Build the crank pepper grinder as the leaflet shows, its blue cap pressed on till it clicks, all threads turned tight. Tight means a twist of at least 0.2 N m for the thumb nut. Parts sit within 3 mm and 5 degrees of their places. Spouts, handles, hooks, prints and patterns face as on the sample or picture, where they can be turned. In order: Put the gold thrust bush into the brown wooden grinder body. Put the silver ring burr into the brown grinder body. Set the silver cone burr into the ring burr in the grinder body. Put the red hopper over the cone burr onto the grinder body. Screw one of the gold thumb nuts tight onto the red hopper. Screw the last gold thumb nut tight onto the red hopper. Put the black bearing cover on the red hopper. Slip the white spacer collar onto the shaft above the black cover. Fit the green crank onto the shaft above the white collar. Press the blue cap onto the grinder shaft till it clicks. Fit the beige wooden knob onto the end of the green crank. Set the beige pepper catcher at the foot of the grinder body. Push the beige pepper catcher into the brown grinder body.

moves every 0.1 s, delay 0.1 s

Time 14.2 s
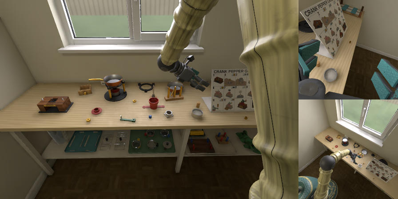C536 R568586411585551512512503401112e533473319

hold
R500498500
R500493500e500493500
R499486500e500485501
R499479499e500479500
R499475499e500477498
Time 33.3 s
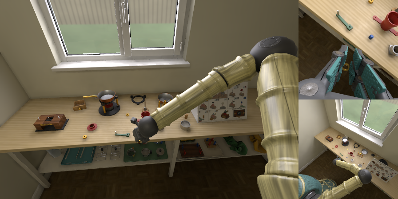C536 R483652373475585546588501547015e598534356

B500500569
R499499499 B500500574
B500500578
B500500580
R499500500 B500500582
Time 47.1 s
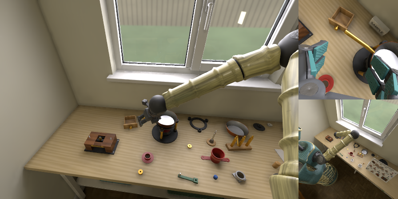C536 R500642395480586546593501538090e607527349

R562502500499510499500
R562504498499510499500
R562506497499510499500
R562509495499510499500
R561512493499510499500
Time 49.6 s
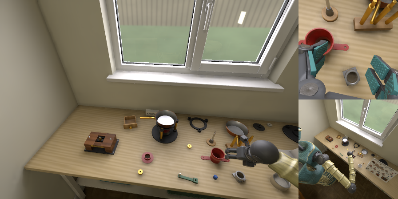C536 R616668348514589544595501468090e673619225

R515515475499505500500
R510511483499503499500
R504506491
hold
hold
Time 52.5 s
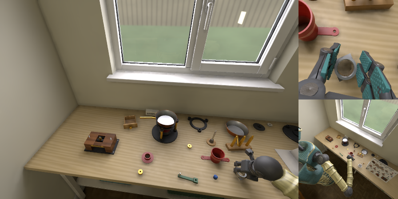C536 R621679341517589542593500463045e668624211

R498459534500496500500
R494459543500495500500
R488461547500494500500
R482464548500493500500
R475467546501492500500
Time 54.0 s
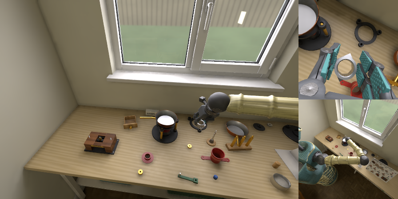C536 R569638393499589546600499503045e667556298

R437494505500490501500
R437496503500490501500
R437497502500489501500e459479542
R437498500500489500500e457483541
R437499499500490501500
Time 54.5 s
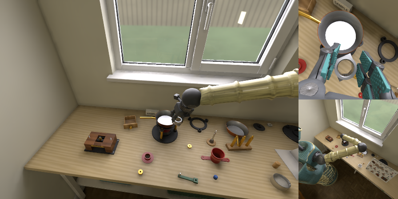C536 R536636396491589544598500521045e645538324

R437500499500490501500
R436500499500490501500
R437501498500490500500
R437502497500490500500
R437504496500490501500e451500529
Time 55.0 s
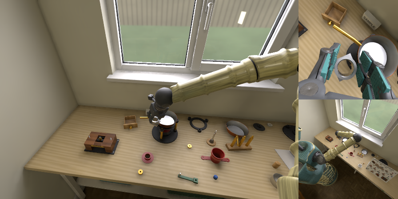C536 R503636396483589542592499538045e619530344

R438505496500491501500
R439506496500491501500
R438507497500491501500
R438509496500492501500
R438511496500492501500
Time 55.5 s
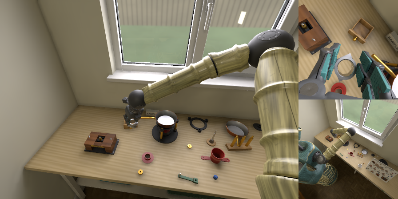C536 R469639394476589538585500553045e590530358

R440514496501492501500
R441517496501493501500
R442520497500493501500e449521513
R443523497500493500500e449524511
R450524498500494500500
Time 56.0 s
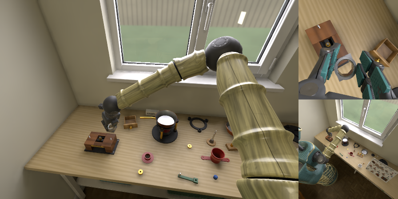C536 R437648393471589535577500564045e560536367

R458524498500496501500
R468521498500497501500
R477517499501498501500
R487510500
R496504500500499500500
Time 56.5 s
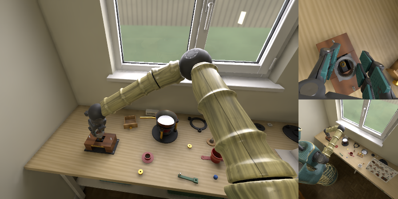C536 R418659392469589533573500568045e540546369

hold
hold
hold
hold
hold
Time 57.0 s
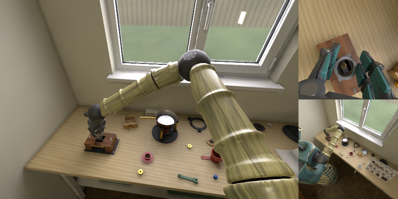C536 R418660392469589533573500569045e539548370

hold
hold
R500501500
R500503499
R501504499500501500500
R501504499
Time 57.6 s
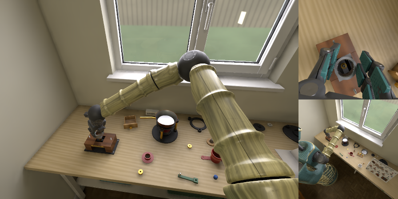C536 R418661392469589533573500569045e539548370

R500505499
R500505500
R500505500
R500505499
R500505499
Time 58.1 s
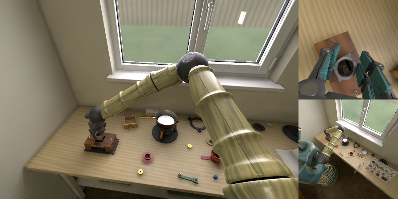C536 R418664392469589533573500568045e538550370

R500505500
R500505500
R500505499
R500504499
R500504500
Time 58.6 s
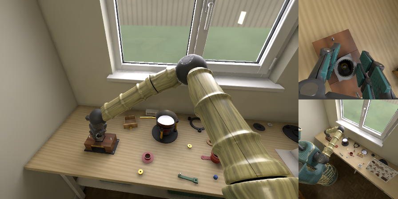C536 R418667392469589533573500568045e538552371

R500505500
R500505499
R500505499
R500505500
R500505500
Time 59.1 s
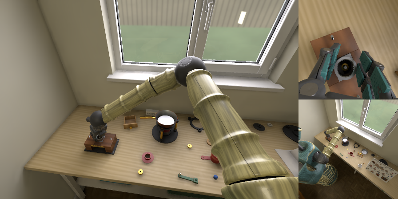C536 R418670392469589533573500568045e537554371

R500505499
R500506499
hold
R500500500
hold
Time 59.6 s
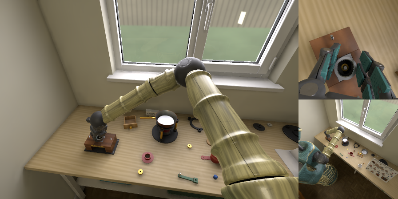C536 R418670392469589533573500568045e537555371

hold
hold
hold
hold
R500500499500500500512
hold
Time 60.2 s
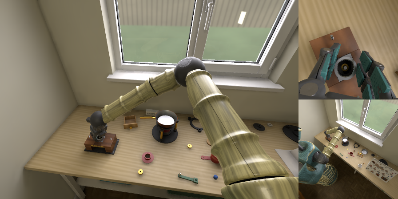C536 R418670392469589533573500568046e537554371

hold
hold
R500496500
R500486500
R505476500
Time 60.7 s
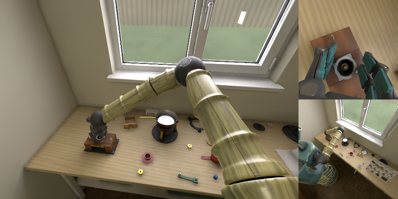C536 R418669392469589533573500568057e537554371

R516470500500502500500
R530471501500505500500
R545475502500507500500
R554480502500509500500
R557483502500510501500
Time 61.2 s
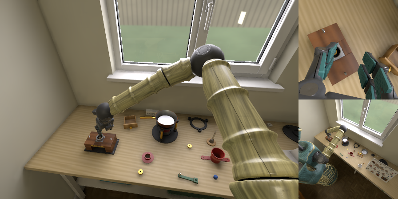C536 R433655392471589536578500562057e550543369

R558487502500510500518
R559489502500511500500
R559490502500512499500
R560491502500513499500
R560492502500513500500
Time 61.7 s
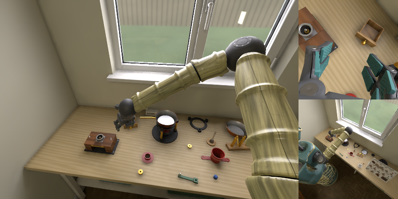C536 R464648393478588541589501545075e577536364

R560493502501513500500e550497483
R560493502501514499500e548499482
R560494502500515499500
R560494502500515499500
R560494502500515499500
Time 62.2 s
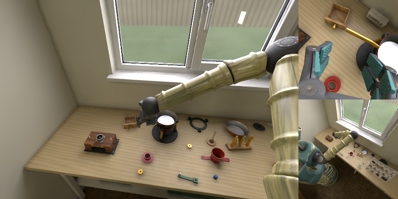C536 R497644394489588547598501521075e604534354

R560495501500515499500
R561495502500515499500
R561496502501515499500
R560498502501515500500
R560500501500515499500e543514469
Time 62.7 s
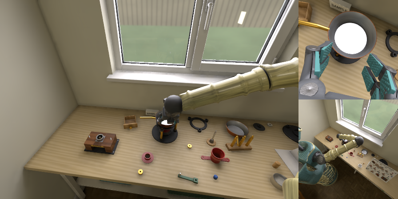C536 R529641394502587549600501494075e628535340

R561502501500515499500e540515468
R561504500501515499500e538516467
R560505498501515499500e536519466
R560506498500514499500
R560507498500513499500
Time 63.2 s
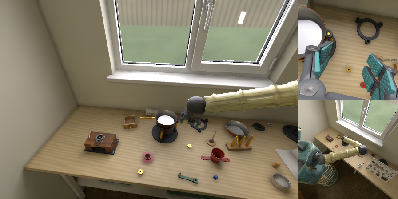C536 R561643394515587547595501468075e650544321

R560508497500513499500
R560509496500513499500
R556509496501511499500
R549509496500509499500
R541507497500508499500
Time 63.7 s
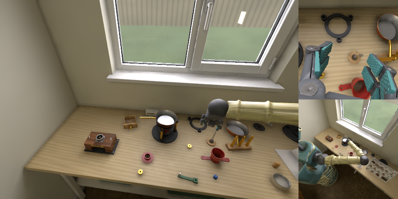C536 R592648392524587543586501449075e667558299

R531505498500506498500
R519503499
R508501500500501499500
hold
hold
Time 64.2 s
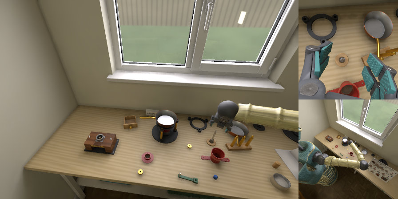C536 R604650391528587541582500443075e672567289

hold
R499500499
hold
R499499499
hold
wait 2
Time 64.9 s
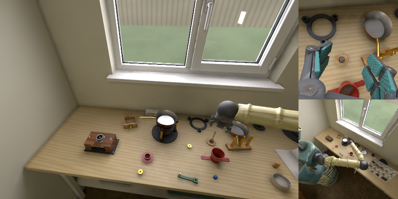C536 R604650391528587541582500443075e672567289

R499507501500500500460
R499514503500500500460
R499520505500500500460
R499523506500500500470
R499526505
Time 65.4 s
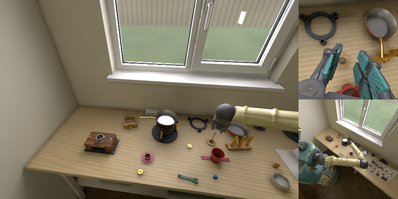C536 R604657392528587541582500443031e671565293

R500527503
R500527501
R499527500
R499524499
R499519500
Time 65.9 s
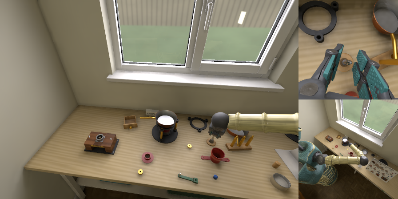C536 R604672394529587541582500443032e667564301

R499514500
R499510499
R499505499
hold
hold
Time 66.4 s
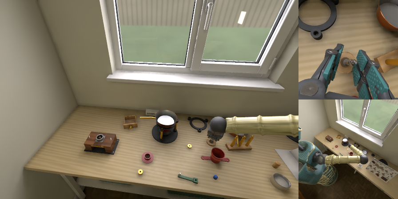C536 R604678394529587541582500443032e665564305

R499499500500500500468
hold
hold
hold
hold
